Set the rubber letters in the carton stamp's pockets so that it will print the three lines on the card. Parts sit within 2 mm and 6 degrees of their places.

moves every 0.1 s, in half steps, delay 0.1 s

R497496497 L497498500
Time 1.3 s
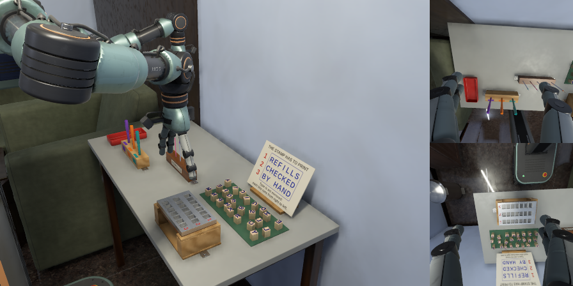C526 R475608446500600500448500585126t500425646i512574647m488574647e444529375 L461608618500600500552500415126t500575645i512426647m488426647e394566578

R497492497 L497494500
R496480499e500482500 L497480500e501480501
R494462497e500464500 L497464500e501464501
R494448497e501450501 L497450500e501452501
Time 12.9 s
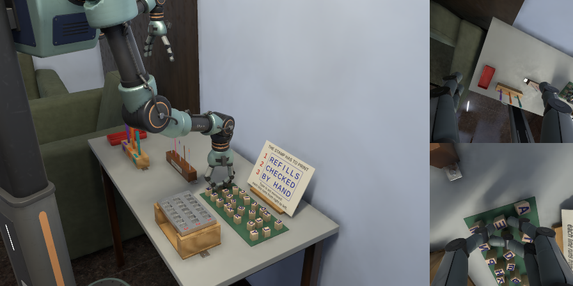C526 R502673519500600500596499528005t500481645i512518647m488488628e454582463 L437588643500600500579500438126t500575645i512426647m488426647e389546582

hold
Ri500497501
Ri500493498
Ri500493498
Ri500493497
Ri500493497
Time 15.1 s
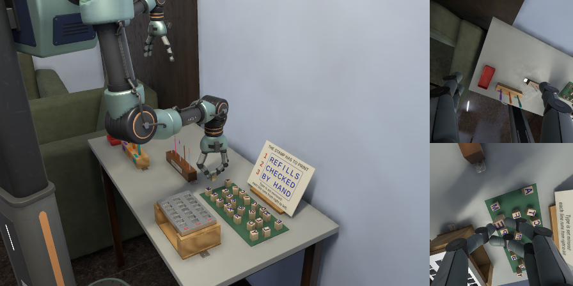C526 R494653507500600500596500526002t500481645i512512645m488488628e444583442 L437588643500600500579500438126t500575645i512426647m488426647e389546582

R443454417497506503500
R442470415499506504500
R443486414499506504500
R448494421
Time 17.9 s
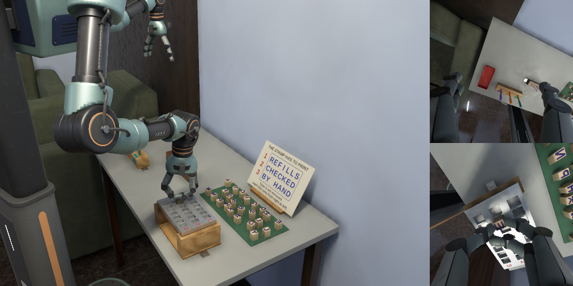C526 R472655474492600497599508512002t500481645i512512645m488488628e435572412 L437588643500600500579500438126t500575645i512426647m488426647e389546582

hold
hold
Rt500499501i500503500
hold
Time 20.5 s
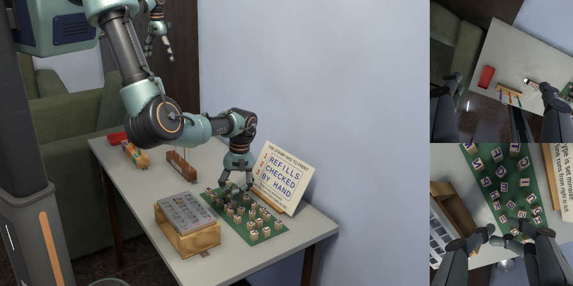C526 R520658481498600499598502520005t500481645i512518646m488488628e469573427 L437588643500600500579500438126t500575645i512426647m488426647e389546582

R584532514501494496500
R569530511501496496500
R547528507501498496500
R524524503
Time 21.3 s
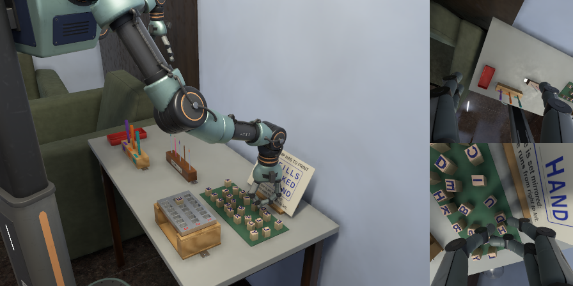C526 R537667484500600500597500523005t500481645i512518646m488488628e478574443 L437588643500600500579500438126t500575645i512426647m488426647e389546582

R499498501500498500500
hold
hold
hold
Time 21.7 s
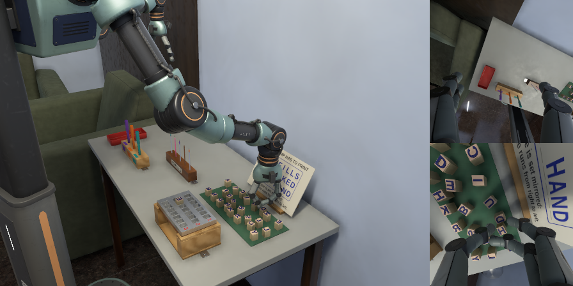C526 R537668485500600500597500524005t500481645i512518646m488488628e478574443 L437588643500600500579500438126t500575645i512426647m488426647e389546582

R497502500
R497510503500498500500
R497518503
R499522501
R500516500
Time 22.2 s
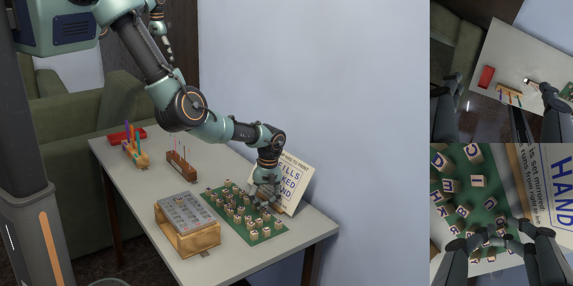C526 R537671485500600500597500525005t500481645i512518646m488488628e478574447 L437588643500600500579500438126t500575645i512426647m488426647e389546582

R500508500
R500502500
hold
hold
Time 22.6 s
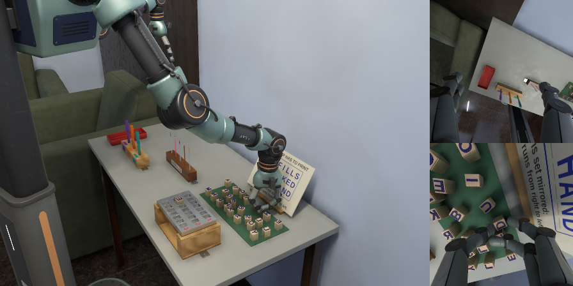C526 R537673485500600500597500525005t500481645i512518646m488488628e479574449 L437588643500600500579500438126t500575645i512426647m488426647e389546582

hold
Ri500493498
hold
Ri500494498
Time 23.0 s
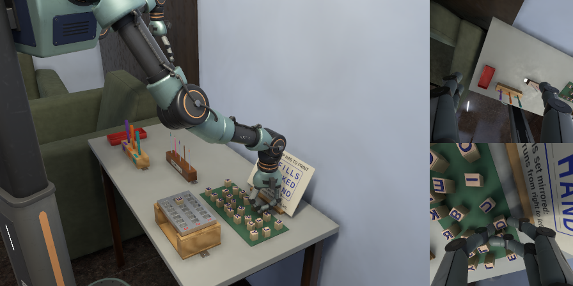C526 R537673485500600500597500525003t500481645i512515646m488488628e479574449 L437588643500600500579500438126t500575645i512426647m488426647e389546582

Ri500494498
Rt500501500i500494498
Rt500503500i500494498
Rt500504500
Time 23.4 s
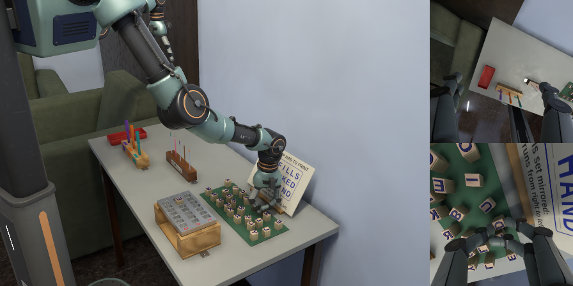C526 R537673485500600500597500525003t500480646i512512645m488488628e479574449 L437588643500600500579500438126t500575645i512426647m488426647e389546582

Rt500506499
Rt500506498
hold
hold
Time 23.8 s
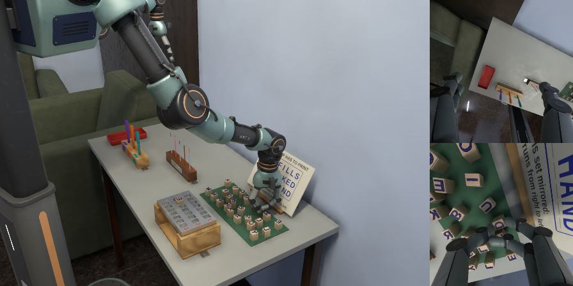C526 R537673485500600500597500525002t500481646i512512645m488488628e479574449 L437588643500600500579500438126t500575645i512426647m488426647e389546582

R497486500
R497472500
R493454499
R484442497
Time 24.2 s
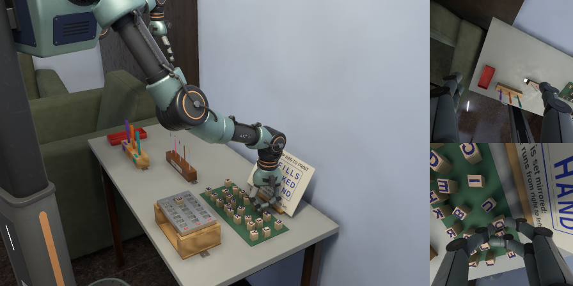C526 R537669485500600500597500525002t500481646i512513645m488488628e478574444 L437588643500600500579500438126t500575645i512426647m488426647e389546582

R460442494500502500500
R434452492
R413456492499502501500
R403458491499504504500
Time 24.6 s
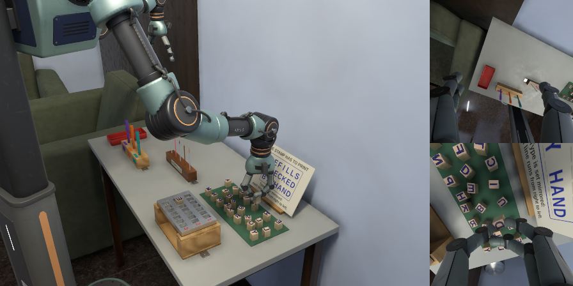C526 R527658484500600500597500524002t500481646i512513645m488488628e471574430 L437588643500600500579500438126t500575645i512426647m488426647e389546582

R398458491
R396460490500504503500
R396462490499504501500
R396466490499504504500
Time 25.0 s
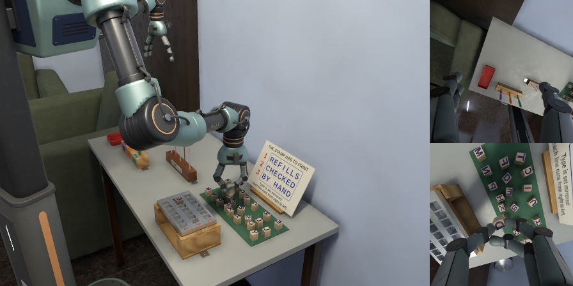C526 R505649482499600499598502521002t500481646i512513645m488488628e459572417 L437588643500600500579500438126t500575645i512426647m488426647e389546582

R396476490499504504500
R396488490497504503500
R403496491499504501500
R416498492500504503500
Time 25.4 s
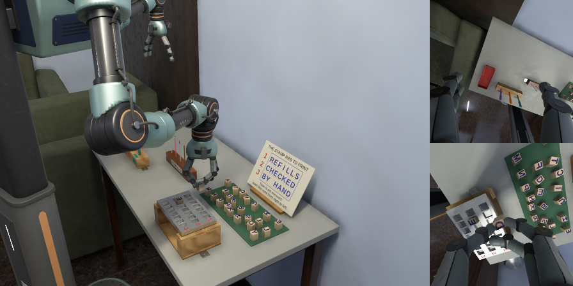C526 R482645479497600498598504518002t500481646i512513645m488488628e441572413 L437588643500600500579500438126t500575645i512426647m488426647e389546582

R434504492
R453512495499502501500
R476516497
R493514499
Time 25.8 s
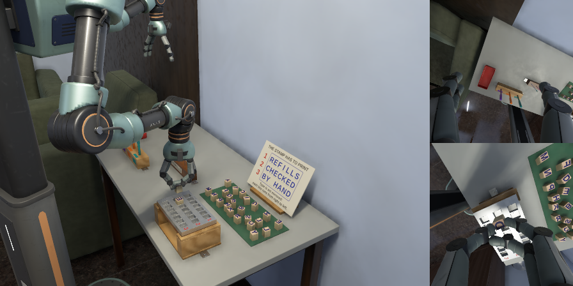C526 R469647478495600498599505516002t500481646i512513645m488488628e429572415 L437588643500600500579500438126t500575645i512426647m488426647e389546582

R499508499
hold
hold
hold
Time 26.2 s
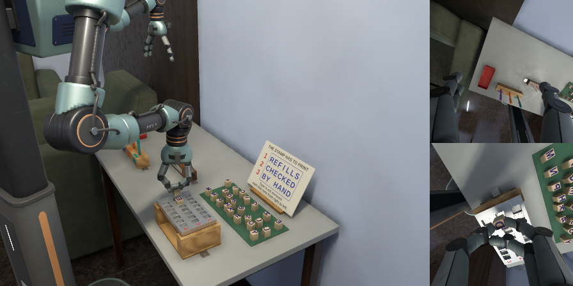C526 R469649478495600498599505516002t500481646i512513645m488488628e428573415 L437588643500600500579500438126t500575645i512426647m488426647e389546582

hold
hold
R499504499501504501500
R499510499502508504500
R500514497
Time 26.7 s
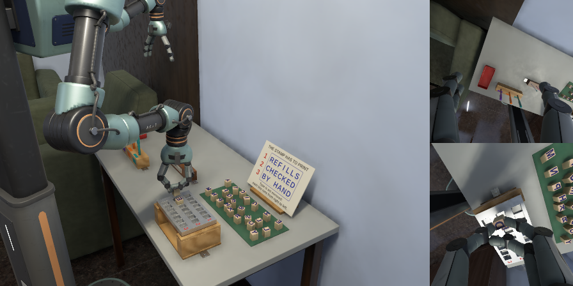C526 R469649478494600498599506514002t500481646i512513645m488488628e429573415 L437588643500600500579500438126t500575645i512426647m488426647e389546582

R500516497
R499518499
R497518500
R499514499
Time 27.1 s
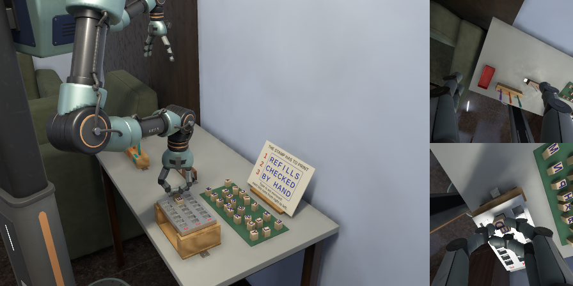C526 R469653478493600498599507512002t500481646i512513645m488488628e429573416 L437588643500600500579500438126t500575645i512426647m488426647e389546582

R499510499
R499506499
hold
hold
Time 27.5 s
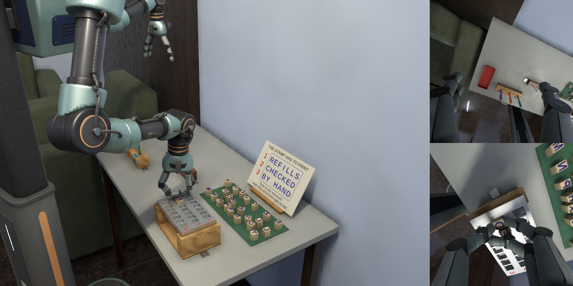C526 R469656478493600498599507513002t500481646i512513645m488488628e429574417 L437588643500600500579500438126t500575645i512426647m488426647e389546582

Rt500499500i500504500
Ri500503499
Rt500499499i500503499
Ri500504500
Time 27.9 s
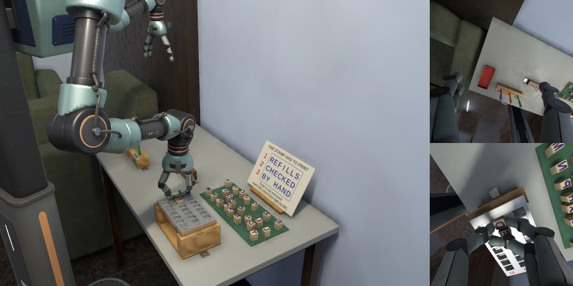C526 R469656478493600498599507513004t500480646i512515645m488488628e429574416 L437588643500600500579500438126t500575645i512426647m488426647e389546582

Ri500503501
Rt500501500i500501501
hold
Ri500500501
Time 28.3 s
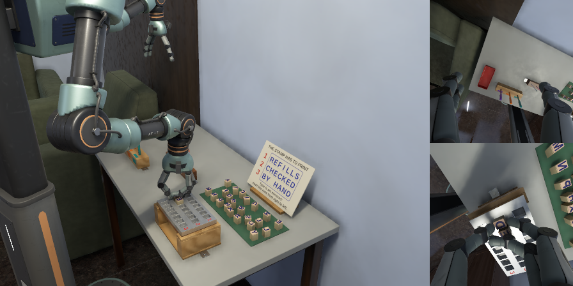C526 R469656478493600498599507513005t500481645i512518645m488488628e429574416 L437588643500600500579500438126t500575645i512426647m488426647e389546582

Ri500500501
Rt500501501
hold
Rt500502501
R499496499t500502500
R499486499t500502499
R501474499t500500499
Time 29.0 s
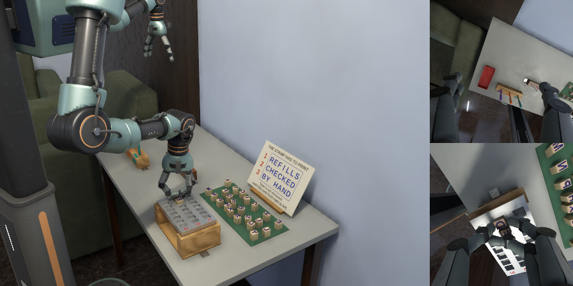C526 R469655478493600498599507513004t500482646i512518646m488488628e429573416 L437588643500600500579500438126t500575645i512426647m488426647e389546582

R511466499501498499500
R527466503501494499500t500499500
R554480508501486499500
R584492514501478499500
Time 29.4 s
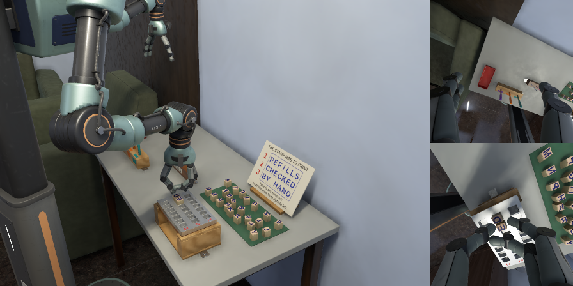C526 R473648479494600499599506516005t500481646i512518646m488488628e437573414 L437588643500600500579500438126t500575645i512426647m488426647e389546582

R603506517500474497500
R610516518501472496500
R604530516501470496500
R601544516501468496500
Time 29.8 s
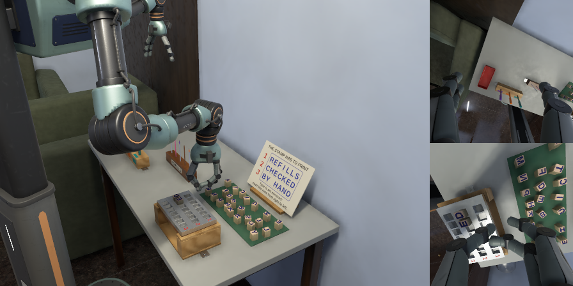C526 R496651483497600499593504535005t500481646i512518646m488488628e456575421 L438588644500600500579500438126t500575645i512426647m488426647e389546582

R590546514504470496500
R583544513504472496500
R566542511501476496500
R544536508501482496500
